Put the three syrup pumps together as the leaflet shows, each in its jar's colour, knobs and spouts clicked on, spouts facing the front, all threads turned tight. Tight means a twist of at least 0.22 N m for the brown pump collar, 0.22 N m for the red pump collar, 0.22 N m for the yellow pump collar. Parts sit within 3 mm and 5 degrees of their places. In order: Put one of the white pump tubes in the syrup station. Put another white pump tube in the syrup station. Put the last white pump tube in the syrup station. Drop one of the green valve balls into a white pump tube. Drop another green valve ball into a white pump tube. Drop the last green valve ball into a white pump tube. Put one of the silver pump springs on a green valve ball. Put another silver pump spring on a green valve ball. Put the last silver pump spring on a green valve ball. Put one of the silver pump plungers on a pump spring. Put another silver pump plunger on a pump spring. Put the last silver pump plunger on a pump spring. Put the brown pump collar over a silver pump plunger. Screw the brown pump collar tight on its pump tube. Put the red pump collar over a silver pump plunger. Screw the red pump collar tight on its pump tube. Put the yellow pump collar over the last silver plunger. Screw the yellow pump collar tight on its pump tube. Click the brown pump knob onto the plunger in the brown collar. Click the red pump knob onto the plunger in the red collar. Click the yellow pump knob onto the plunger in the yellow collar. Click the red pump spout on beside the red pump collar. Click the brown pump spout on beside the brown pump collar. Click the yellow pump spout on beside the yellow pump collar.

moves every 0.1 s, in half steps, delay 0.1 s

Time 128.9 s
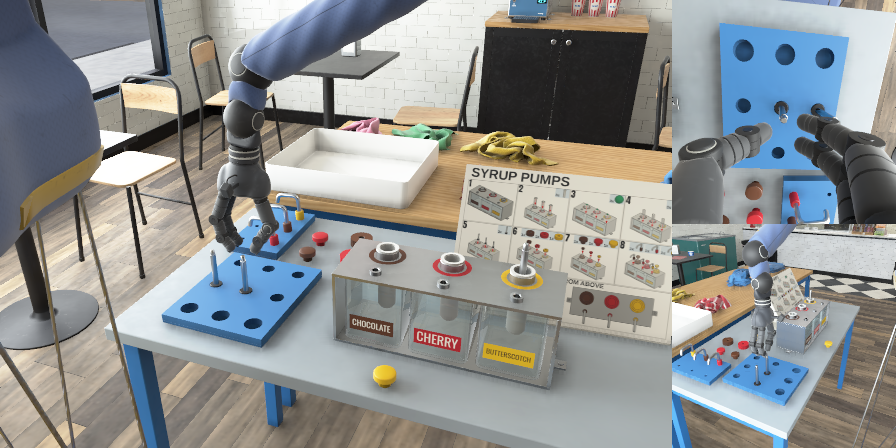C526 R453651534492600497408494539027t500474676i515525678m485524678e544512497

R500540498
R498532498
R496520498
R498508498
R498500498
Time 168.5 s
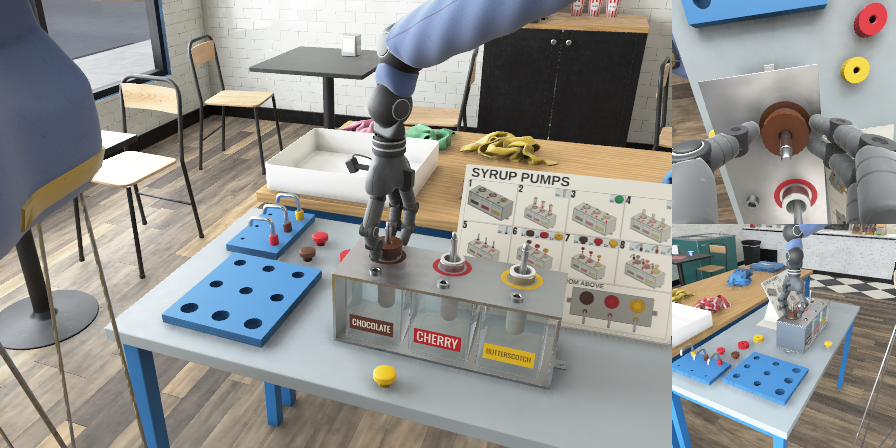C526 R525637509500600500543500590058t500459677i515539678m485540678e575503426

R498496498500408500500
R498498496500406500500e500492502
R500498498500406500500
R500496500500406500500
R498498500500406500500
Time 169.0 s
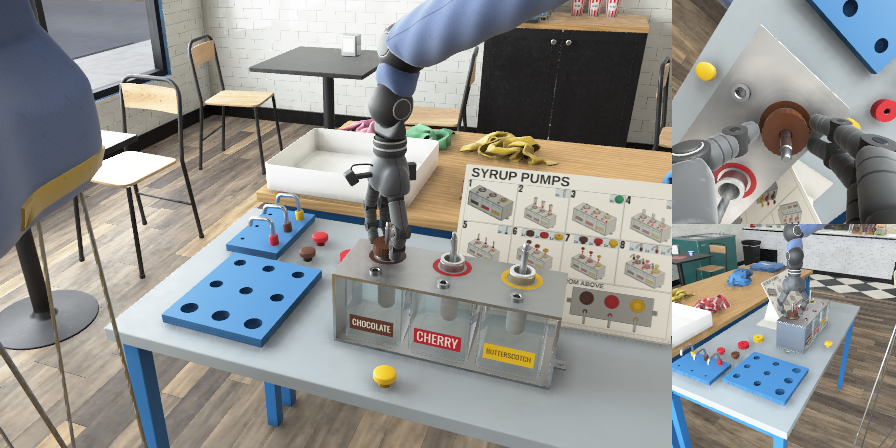C526 R526637509500600500458500591059t500459677i515540678m485540678e575501427

R498498500500406500500e500494504
R498496500500406500500
R498496500500406500500
R498496500500406500500
R498496500500406500500e498494506
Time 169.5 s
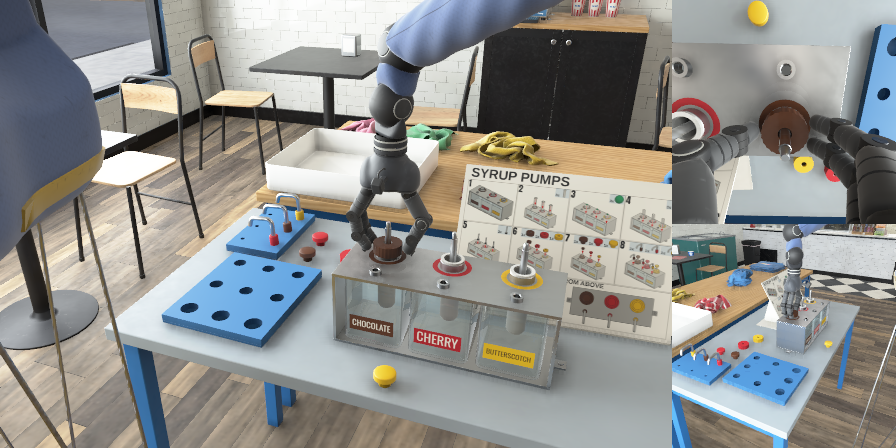C526 R526637509500600500403500525059t500459677i515540678m485540678e575500428

R498496500500406500500
R496498500500404500500
R496498498500406500500e500496502
R496496500500406500500
R496496500500406500500
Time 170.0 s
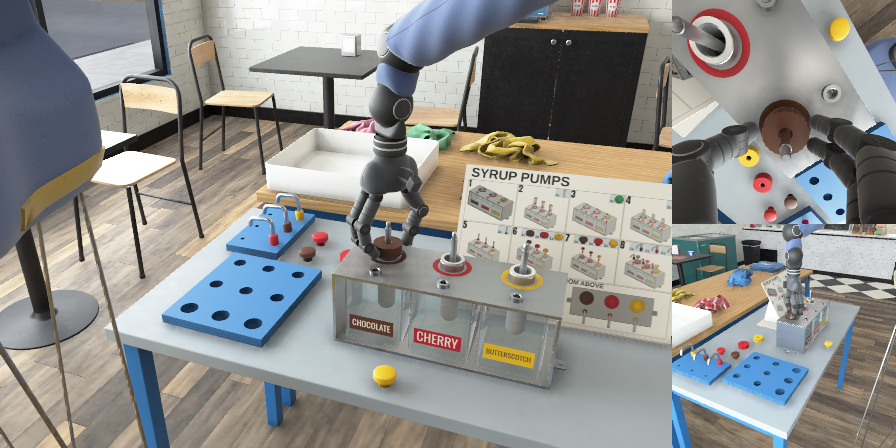C526 R526637510500600500419500441059t500459677i515540678m485540678e575499429

R496498498500406500500e498494506
R496498498500406500500
R496496500500406500500
R496496498500406500500
R496496498500404500500e500494502
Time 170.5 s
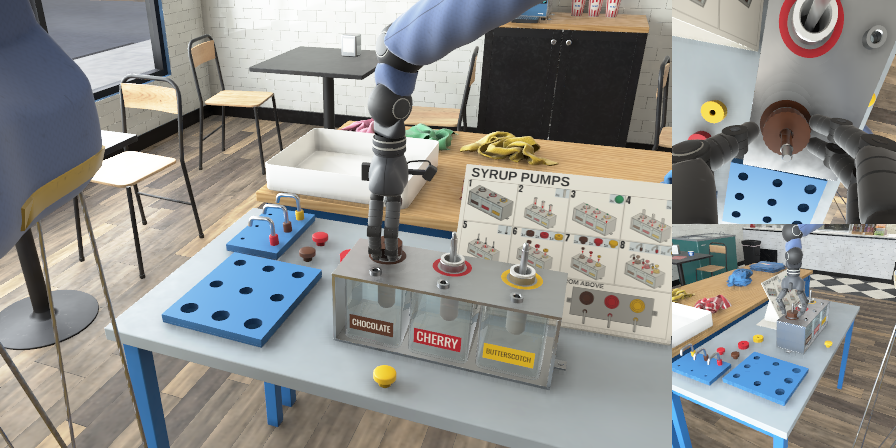C526 R525637510500600500494500400059t500459677i515540678m485540678e575497430

R496496496500404500500
R496496498500406502500
R496498498500406502500e498494504
R496498498500406500500
R496496498500406500500
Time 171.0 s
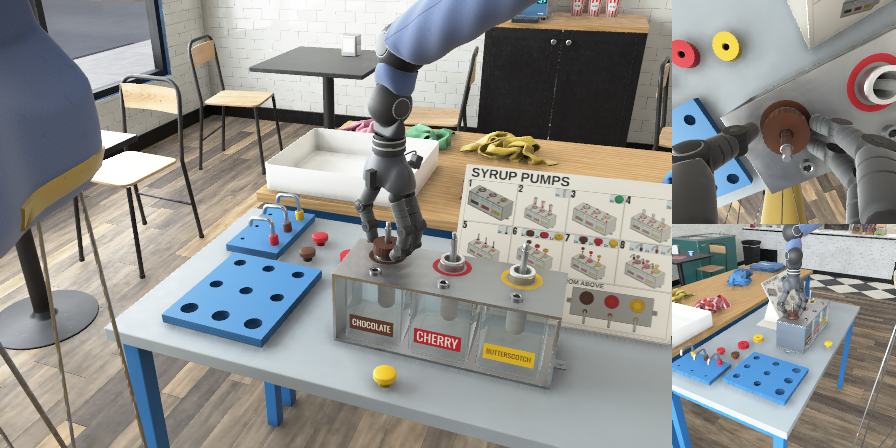C526 R525637510500600500574500433059t500459677i515540678m485540678e574495432

R498496496500406500500
R500496496500406500500e500494500
R498496496500406500500
R498496498500418500500
R498498496500452500500e500496500
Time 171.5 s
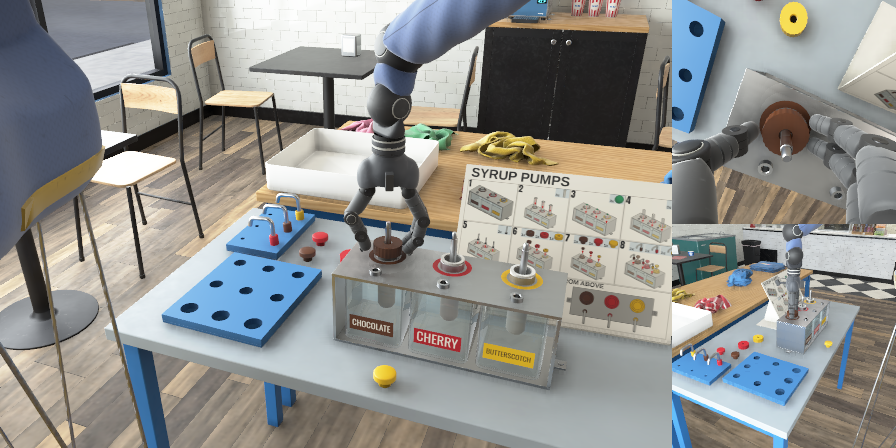C526 R525637509500600500599500514059t500459677i515540678m485540678e574494432

hold
hold
hold
hold
R498498498500502500500t500502500i500498500m500498500
Rt500505500i500495500m500495500
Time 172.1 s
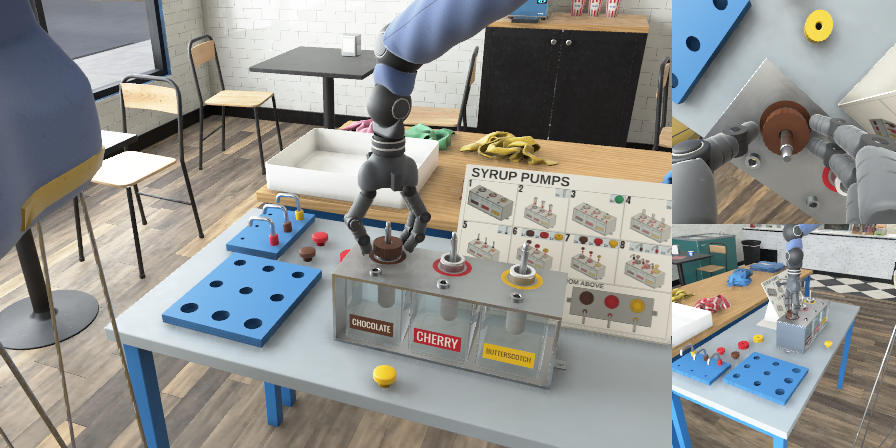C526 R525637509500600500596500526058t500459677i515539678m485540678e574493432

R498496498500504500500t500505500i500495500
R498496500500506500500t500505500i500495500m500495500
R496496500500512500500t500505500i500499500m500495500
R496496498500520500500t500504499i500497499m500497499
R496498498500542500500t500511497i500491498m500492498
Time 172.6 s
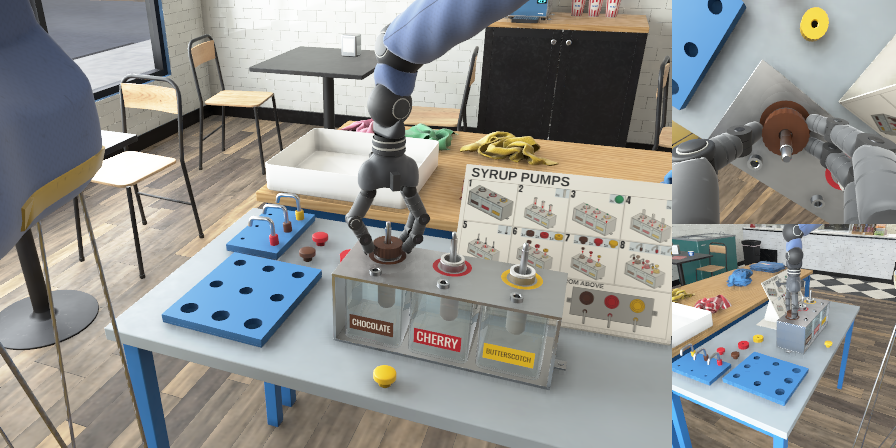C526 R525637509500600500599500517049t500464677i515536678m485536678e574494432

R496498500500566498500t500518494i500485496m500486496
R498496500500584498500t500519494i500484496m500484496e502504496
R498496500502592500500t500519494i500483496m500483496
R498496500502594500500
R498496500500594498500e500506500
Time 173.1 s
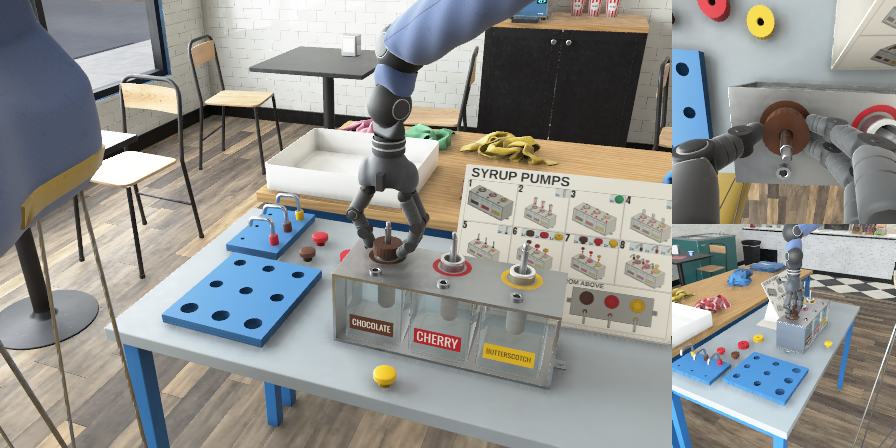C526 R525637509500600500583500445046t500466676i515534678m485535678e575496431

R498496500500594498500m500484496
R498496500500594500500
R498496500500596500500e502504494
R498496500500596500500
R498496500500594498500
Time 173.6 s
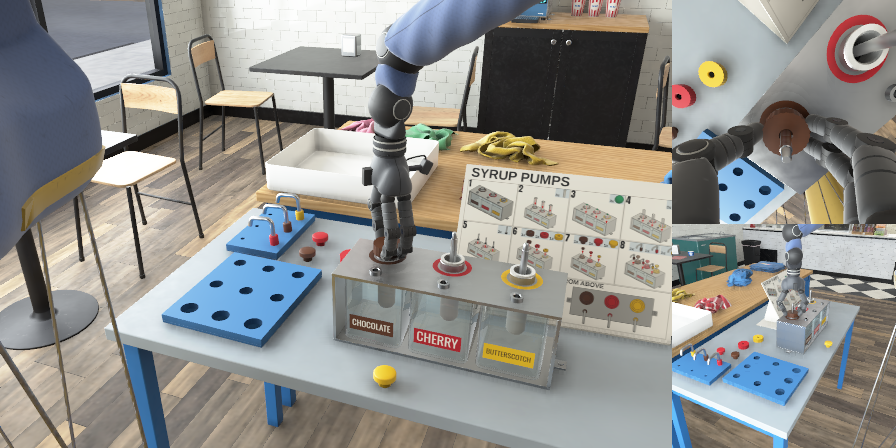C526 R525637510500600500509500400046t500466676i515534678m485535678e575497431

R498496498500594498500
R498496498500594500500e501504492
R498496498500594500500
R498496498500596498500
R498496498500596498500e500504498
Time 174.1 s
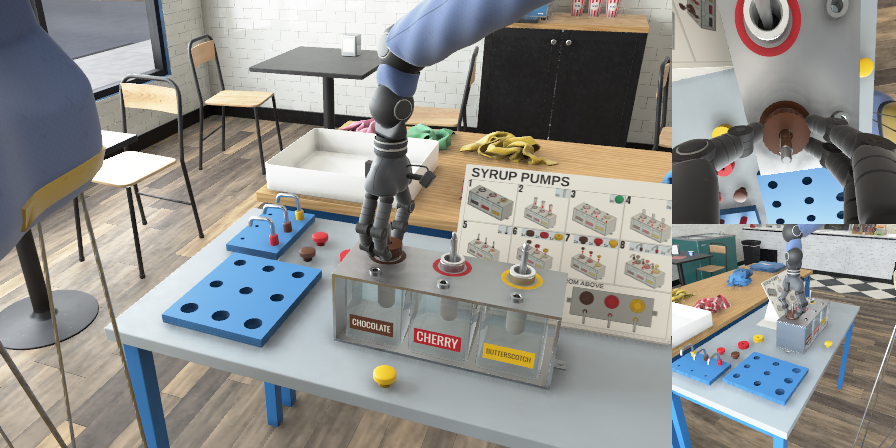C526 R526637510500600500429500430046t500466676i515534678m485535678e575499429

R498496498500594500500
R498496498500594500500
R496496498500596498500
R496496498500596498500e502502496
R496496498500594500500
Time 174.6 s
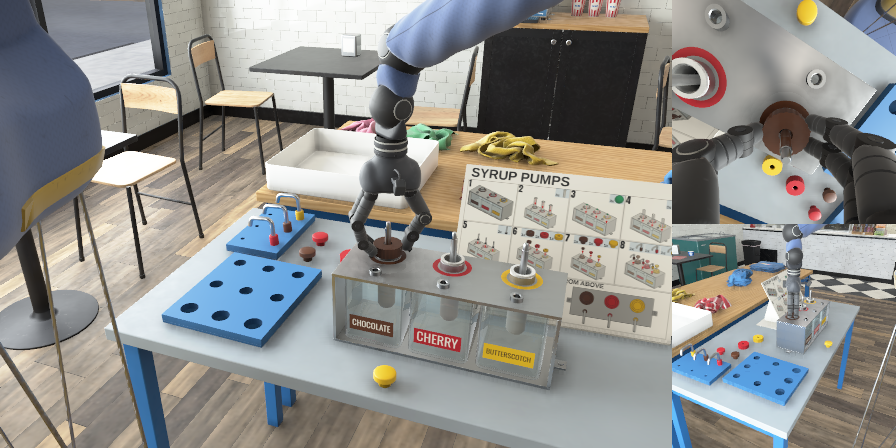C526 R526637509500600500401500511046t500465676i515534678m485534678e575500429

R496496498500594500500
R496496498500596498500
R496496498500596498500e502504494
R496496498502594500500
R496496498502594500500
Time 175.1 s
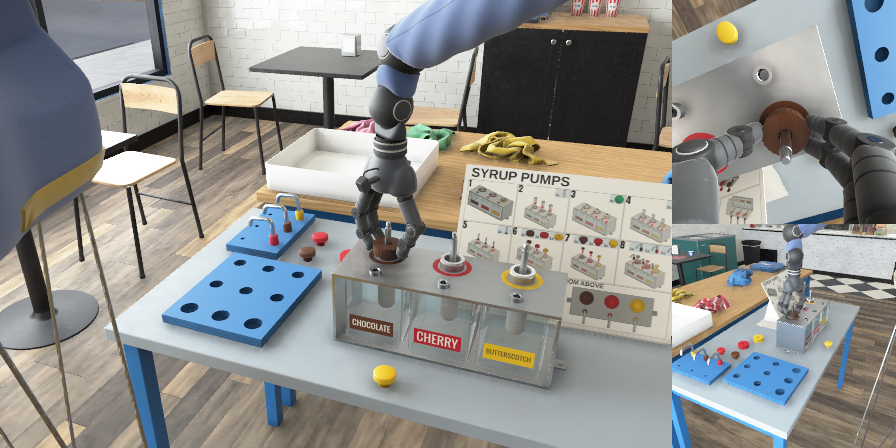C526 R526637509500600500446500584046t500465676i515534678m485534678e575502427

R496496498500594500500e500500498
R496496498500596500500
R494496500500596498500
R494496498500594498500
R496496498500594500500
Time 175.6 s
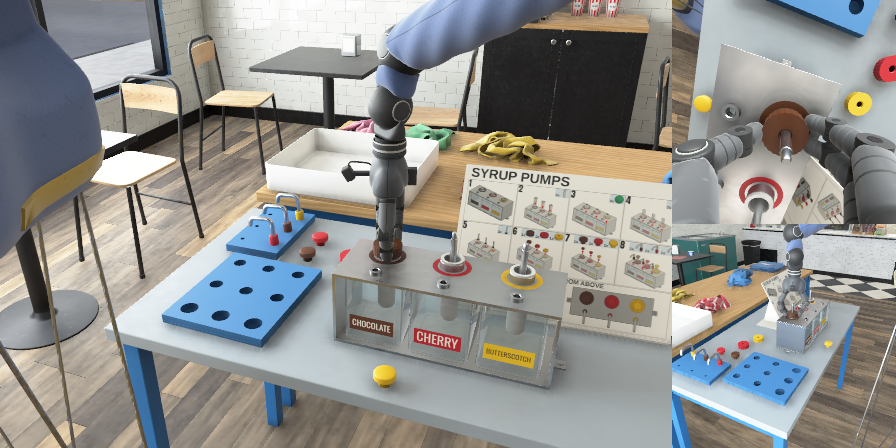C526 R525638509500600500531500595046t500465676i515534678m485534678e575503427

R496496500500594500500e500504498
R496496498500584500500
R496496498500548500500
R496496498
hold
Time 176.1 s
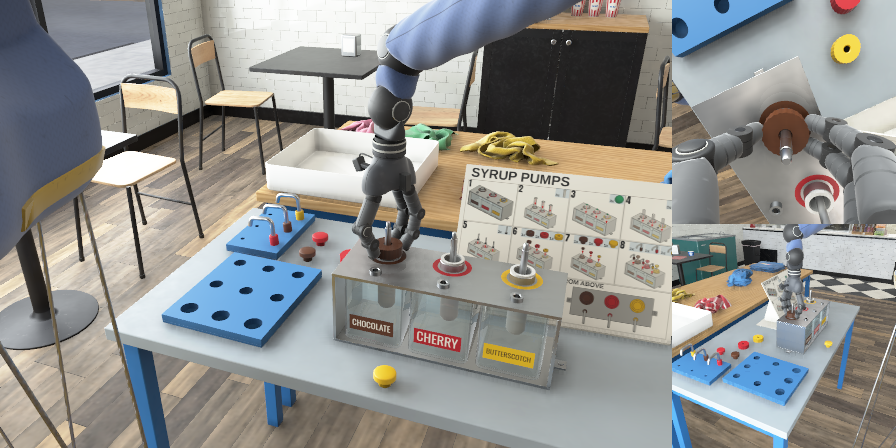C526 R525638509500600500577500563046t500465676i515534678m485534678e575504426

hold
Rt500513497i500490498m500490498
R496496498500498500500t500503500i500498500m500498500
R496496498500496500500t500499500i500501500m500501500
R496496498500494500500t500498500i500502500m500502500
R496496498500488500500t500497500i500503500m500503500
R498498498500478500500t500496500i500503500m500503500
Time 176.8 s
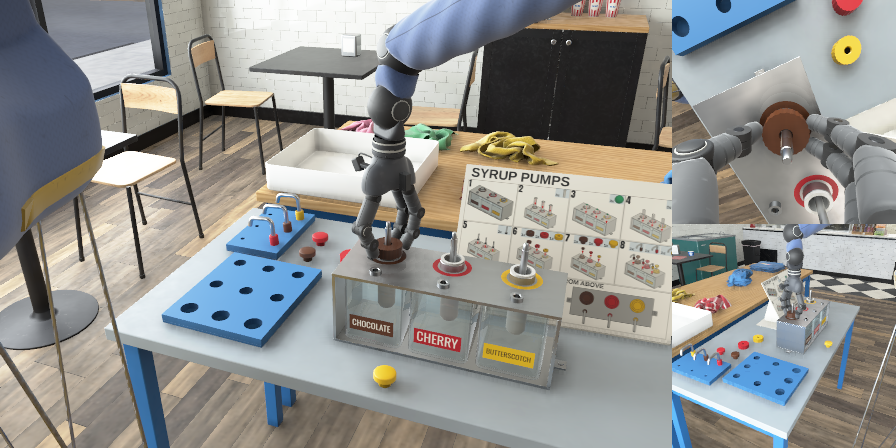C526 R525637509500600500574500567052t500463677i515537678m485537678e575504426

R498498498500454500500m500503500
R500496498500430500500i500502500m500502500e500492502
R500496498500414500500
R500496498500406500500t500499500
R500498498500404500500
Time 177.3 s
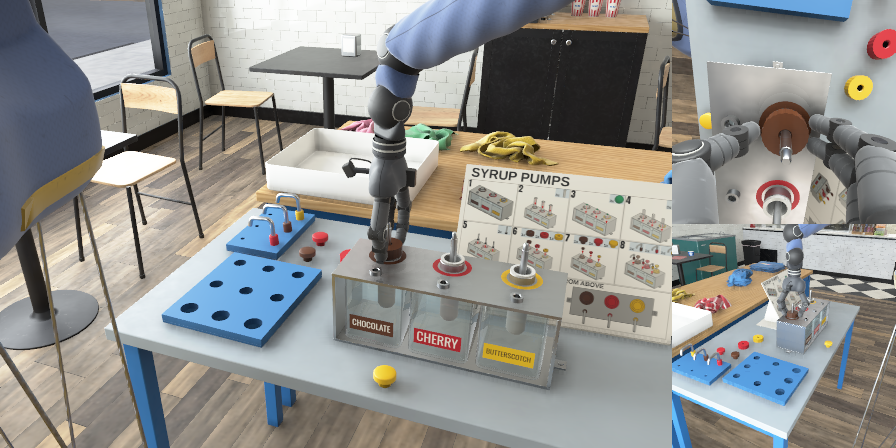C526 R525637509500600500518500598058t500459676i515539678m485540678e575503427

R500498500500406500500e502492500
R500496500500406500500
R498496500500404500500
R498496498500404500500e500496500
R498496500500406500500
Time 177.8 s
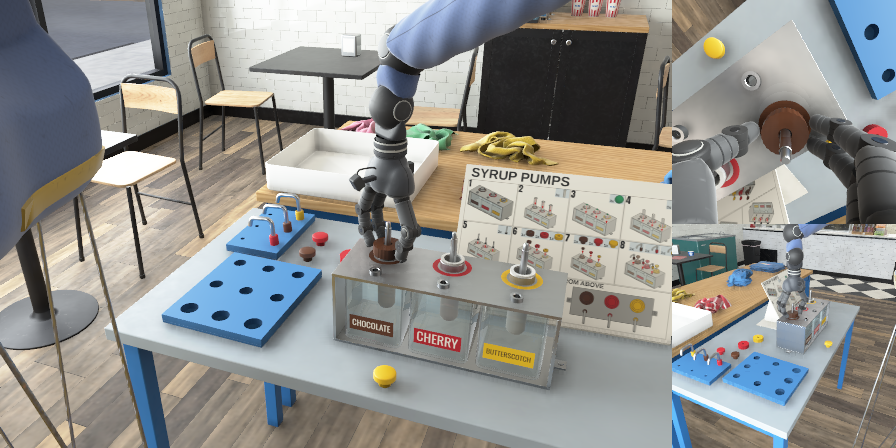C526 R526637509500600500435500576058t500459676i515539678m485540678e575501427

R498496500500406500500
R498498500500404500500e500494504
R498498500500404500500
R496496500500406500500
R496496498500406500500
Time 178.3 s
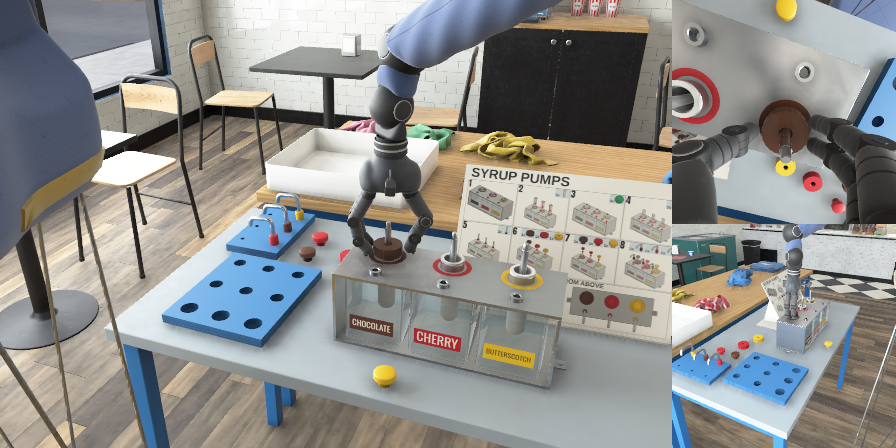C526 R526637510500600500400500497058t500459676i515539678m485540678e575500428

R498496500500404500500e500492504
R498498500500404500500
R496496500500406500500
R496498498500406500500e498494506
R496498498500404500500
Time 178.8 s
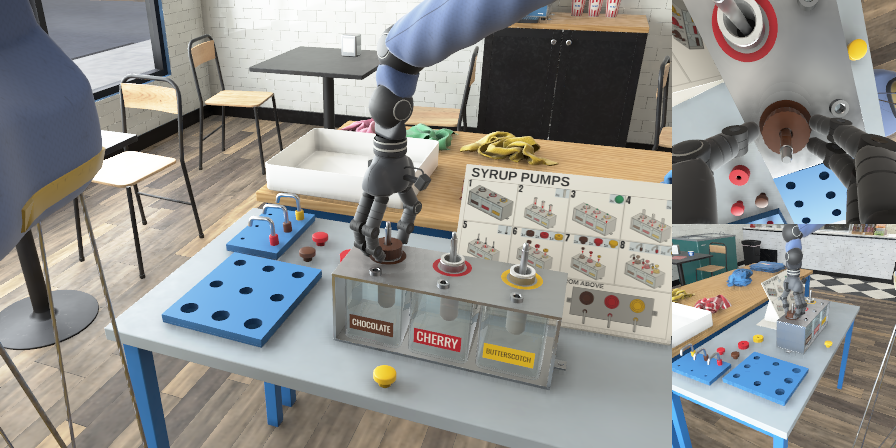C526 R526638510500600500440500420058t500459676i515539678m485540678e575498430

R496496500500404500500
R494496498500406500500
R496496498500406500500e500494502
R496498498500404500500
R496496498500412500500
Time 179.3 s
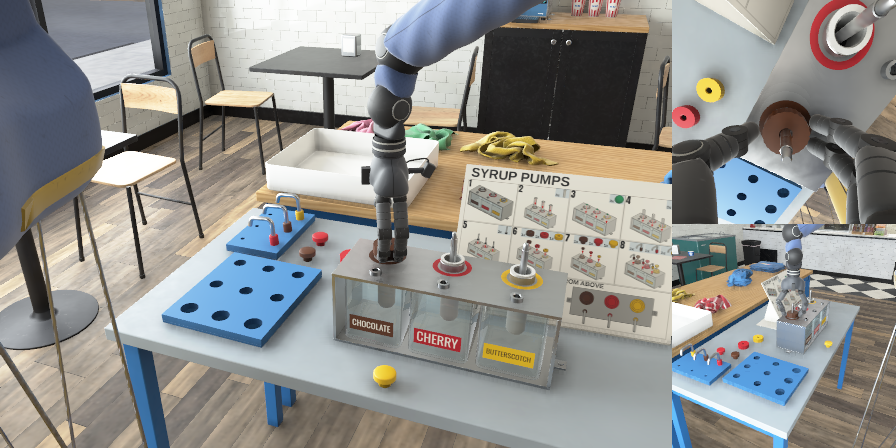C526 R525637510500600500525500403058t500459676i515539678m485540678e574497431

R496496498500444500500
R498496498
hold
hold
Rt500504500i500495500m500496500
R498498498500502500500t500505500m500495500
